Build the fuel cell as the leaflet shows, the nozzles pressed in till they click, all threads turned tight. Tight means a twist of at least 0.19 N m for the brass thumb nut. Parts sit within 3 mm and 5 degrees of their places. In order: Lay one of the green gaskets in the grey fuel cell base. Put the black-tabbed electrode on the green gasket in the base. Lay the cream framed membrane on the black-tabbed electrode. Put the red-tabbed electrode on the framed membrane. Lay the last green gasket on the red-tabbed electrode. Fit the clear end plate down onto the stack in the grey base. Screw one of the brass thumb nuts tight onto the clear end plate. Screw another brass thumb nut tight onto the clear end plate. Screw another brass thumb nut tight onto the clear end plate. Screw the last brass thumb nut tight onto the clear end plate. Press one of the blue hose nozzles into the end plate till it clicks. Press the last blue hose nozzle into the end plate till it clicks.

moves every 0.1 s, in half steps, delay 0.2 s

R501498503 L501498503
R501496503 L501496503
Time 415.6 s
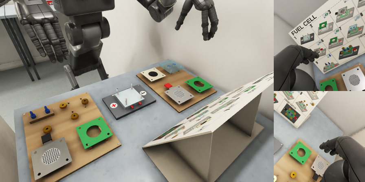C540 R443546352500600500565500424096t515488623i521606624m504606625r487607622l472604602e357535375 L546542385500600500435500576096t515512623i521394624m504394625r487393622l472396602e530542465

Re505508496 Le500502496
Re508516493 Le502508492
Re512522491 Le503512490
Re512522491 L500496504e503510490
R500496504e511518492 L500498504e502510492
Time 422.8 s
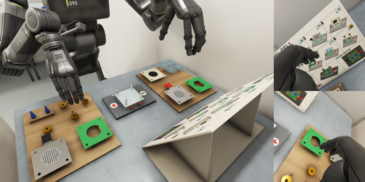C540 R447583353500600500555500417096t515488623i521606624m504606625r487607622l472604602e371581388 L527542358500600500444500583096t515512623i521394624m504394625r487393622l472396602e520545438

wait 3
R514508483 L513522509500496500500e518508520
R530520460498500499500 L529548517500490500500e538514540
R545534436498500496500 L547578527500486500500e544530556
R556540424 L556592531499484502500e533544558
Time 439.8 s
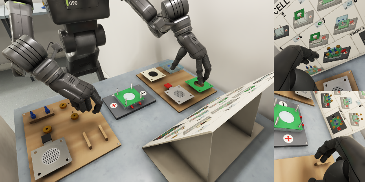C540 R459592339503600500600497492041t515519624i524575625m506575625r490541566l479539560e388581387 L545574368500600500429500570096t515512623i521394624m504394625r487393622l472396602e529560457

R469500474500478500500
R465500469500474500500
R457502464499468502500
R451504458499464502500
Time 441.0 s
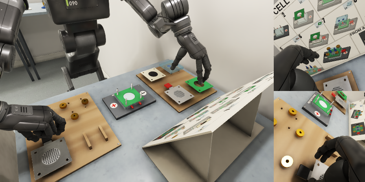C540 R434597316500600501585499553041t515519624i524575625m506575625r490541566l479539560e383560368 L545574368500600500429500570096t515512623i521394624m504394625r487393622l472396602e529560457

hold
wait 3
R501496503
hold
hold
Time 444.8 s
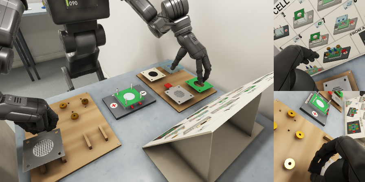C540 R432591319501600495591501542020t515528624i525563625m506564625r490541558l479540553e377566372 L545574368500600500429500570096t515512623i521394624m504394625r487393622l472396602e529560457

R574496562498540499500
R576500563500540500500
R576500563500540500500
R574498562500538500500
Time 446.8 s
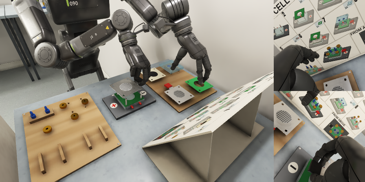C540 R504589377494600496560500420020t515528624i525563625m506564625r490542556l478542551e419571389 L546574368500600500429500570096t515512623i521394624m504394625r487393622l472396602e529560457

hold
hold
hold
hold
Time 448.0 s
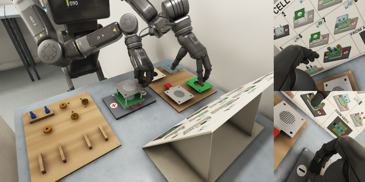C540 R507593379493600496556501417020t517528624i525564626m506563625r490543556l478542551e421569389 L546574368500600500429500570096t515512623i521394624m504394625r487393622l472396602e529560457

R496516495492496504500e499496494
R498510499495498504500e501490491
R497508501498500503500e503488488
R497508501e502490489
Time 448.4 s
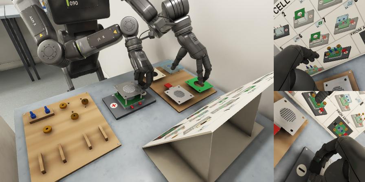C540 R506596378491599493557499418020t517528624i525564626m506563625r490543556l478542551e421569389 L546574368500600500429500570096t515512623i521394624m504394625r487393622l472396602e529560457

R496506499t502530488i497483494e498494492
R496500499501500498500
R494496498503500495500
R494496498507500490500
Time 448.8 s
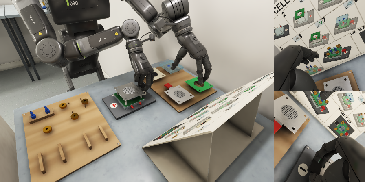C540 R506598378490599492557499418020t517528624i525563626m506563625r490543556l478542551e421567387 L546574368500600500429500570096t515512623i521394624m504394625r487393622l472396602e529560457

R494496498508500488500
R494498498507500490500
R496504499
R497506501
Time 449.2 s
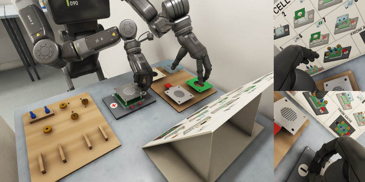C540 R506598378495600495557499418020t517528624i525563626m506563625r490543556l478542551e418569386 L546574368500600500429500570096t515512623i521394624m504394625r487393622l472396602e529560457

R499504502
hold
hold
hold
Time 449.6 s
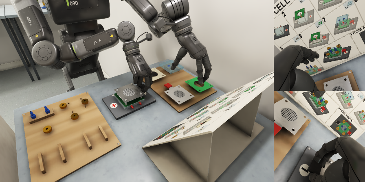C540 R506599378497600497557499418020t517528624i525563626m506563625r490543556l478542551e417570386 L546574368500600500429500570096t515512623i521394624m504394625r487393622l472396602e529560457

R497506501
R497516501
R497522501
R497520501
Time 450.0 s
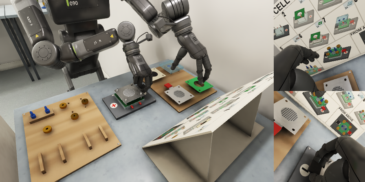C540 R506599378497600497557499418020t517528624i525563626m506563625r490543556l478542551e417570387 L546574368500600500429500570096t515512623i521394624m504394625r487393622l472396602e529560457

Rt501530488
R497502501
hold
hold
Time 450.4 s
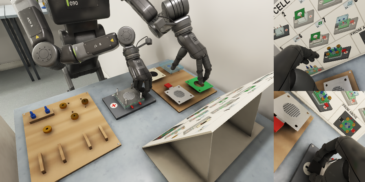C540 R506604378497600497557499418020t516528624i525563626m506563625r490543556l478542551e416571387 L546574368500600500429500570096t515512623i521394624m504394625r487393622l472396602e529560457

Rt501519494i498490496m499491496
Rt500503499i500498499m500498499
Rt500499500i500501500m500501500
Rt500499500i500502500m500501500
Rt500499500i500502500m500502500
Rt500498500i500502500m500502500
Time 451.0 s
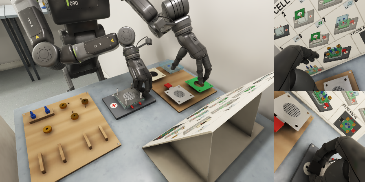C540 R506604378497600497557499418024t516526624i525565626m506565625r490543556l478542551e416571388 L546574368500600500429500570096t515512623i521394624m504394625r487393622l472396602e529560457

Rt500494500i500507500m500507500r500499502l500499502
Rt499493500i499509500m500509500r500497504l501498503
Ri499507500r500498506l501497504
Rr500500504l501499505
Rr500500503
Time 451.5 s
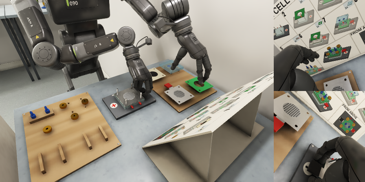C540 R506604378497600497557499418040t516519624i524574625m506574625r490540560l479539554e416571387 L546574368500600500429500570096t515512623i521394624m504394625r487393622l472396602e529560457

Rr500500502l500500503
Rr500500502
Rr500500502
R497488501r500500502
R497466501t500501500l501500501
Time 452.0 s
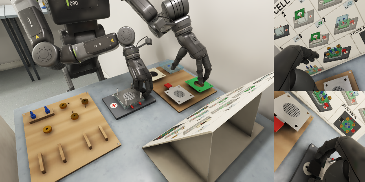C540 R506604378497600497557499418042t515518624i524575626m506575625r490541564l478539559e416571387 L546574368500600500429500570096t515512623i521394624m504394625r487393622l472396602e529560457

R494440494498502499500
R486424481
R473426458501506498500
R457446432503508499500e470476458
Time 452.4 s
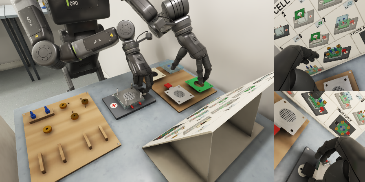C540 R506596377498600496557498418041t515519624i524575626m506575625r490541566l479539560e417570386 L546574368500600500429500570096t515512623i521394624m504394625r487393622l472396602e529560457

R444466412503510499500e455480455
R441476402501510498500e449484458
R441476402501512498500e449486465
R441476405501512498500e452484468
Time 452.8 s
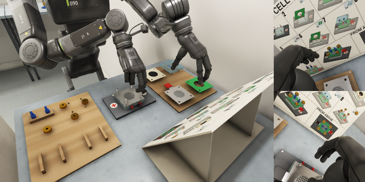C540 R497586363498600498552499415041t516519624i524575626m506575625r490541566l479539560e412565379 L546574368500600500429500570096t515512623i521394624m504394625r487393622l472396602e529560457

R442474408501512498500e455482470
R443476406501510498500e456480473
R443476406501510498500e459478475
R443476406501512498500e464478475
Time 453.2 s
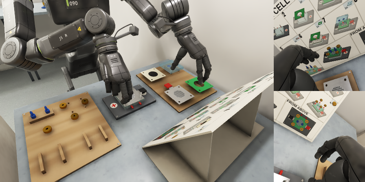C540 R486582344499600499545499411041t516519624i524575626m506575625r490541566l479539560e402562372 L545574368500600500429500570096t515512623i521394624m504394625r487393622l472396602e529560457

R447478414498512499500e468480479
R457482432498508499500
R469484453500506500500
R482490476
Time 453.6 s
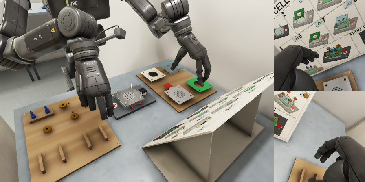C540 R475578326500600499538499408041t516519624i524575626m506575625r490541566l479539560e394558367 L545574368500600500429500570096t515512623i521394624m504394625r487393622l472396602e529560457

hold
hold
hold
hold
R501498503
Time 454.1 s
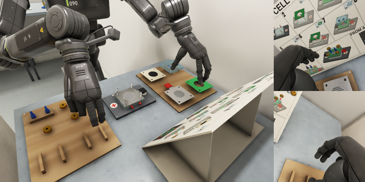C540 R472576321500600500537500407041t516519624i524575626m506575625r490541566l479539560e392556366 L545574368500600500429500570096t515512623i521394624m504394625r487393622l472396602e529560457

R502498504
hold
R501498503
hold
hold
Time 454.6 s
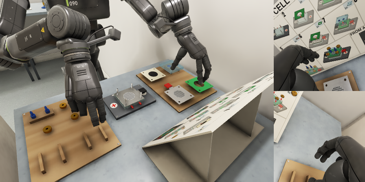C540 R473576321500600500537500407041t516519624i524575626m506575625r490541566l479539560e393556366 L545574368500600500429500570096t515512623i521394624m504394625r487393622l472396602e529560457

L492502512
L487508523500502500500
L484512530
L487510527500504500500
L492506519
hold
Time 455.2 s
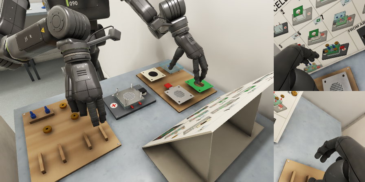C540 R473576321500600500537500407041t516519624i524575626m506575625r490541566l479539560e393556366 L543576371500600500429500571096t515512623i521394624m504394625r487393622l472396602e529562460

L499498502
hold
hold
L495502511
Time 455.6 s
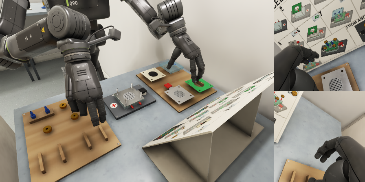C540 R473576321500600500537500407041t516519624i524575626m506575625r490541566l479539560e393556366 L543577373500600500430500572096t515512623i521394624m504394625r487393622l472396602e529563462

L489506519498502499500
L488510525
L489508524500502500500
L493504514
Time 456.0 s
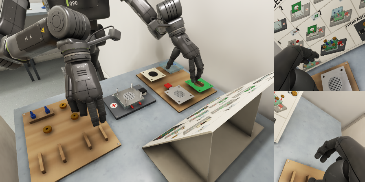C540 R473576321500600500537500407041t516519624i524575626m506575625r490541566l479539560e393556366 L542578375500600499431501572096t515512623i521394624m504394625r487393622l472396602e529565464

hold
hold
hold
Le484512494
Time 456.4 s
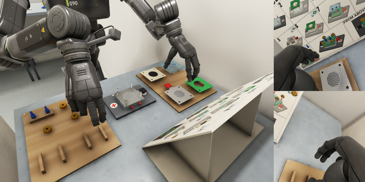C540 R473576321500600500537500407041t516519624i524575626m506575625r490541566l479539560e393556366 L540579378500600499431501573096t515512623i521394624m504394625r487393622l472396602e530566467

Le464528485
Le449536480
Le444536476
Le450528478
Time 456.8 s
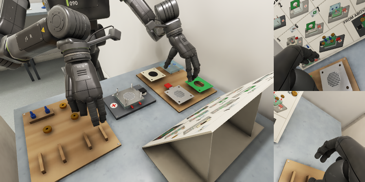C540 R473576321500600500537500407041t516519624i524575626m506575625r490541566l479539560e393556366 L540579378500600499431501573096t515512623i521394624m504394625r487393622l472396602e526569465

hold
hold
hold
L488508521498504499500
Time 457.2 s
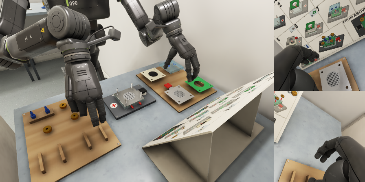C540 R473577321500600500537500407041t516519624i524575626m506575625r490541566l479539560e393556366 L540579377500600499431501573096t515512623i521394624m504394625r487393622l472396602e517574461

L475518544498506499500
L463532569497508501500
L457538582497510501500
L453544591498512499500
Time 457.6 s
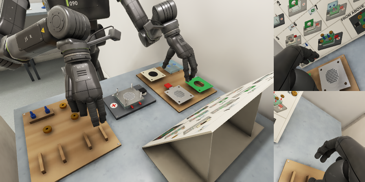C540 R473577321500600500537500407041t516519624i524575626m506575625r490541566l479539560e393556366 L538581381501600499433501574096t515512623i521394624m504394625r487393622l472396602e517577465

L452544593498512499500
L452542589498512499500
L454540582500510500500
L463534569500508500500
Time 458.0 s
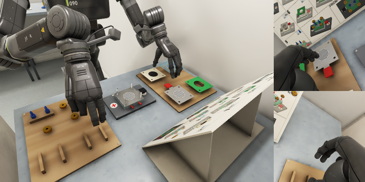C540 R473576321500600500537500407041t516519624i524575626m506575625r490541566l479539560e393556366 L529590398501600497439503579096t515512623i521394624m504394625r487393622l472396602e513586485

L473526551499506502500
L485512529
L493502510500502500500
hold
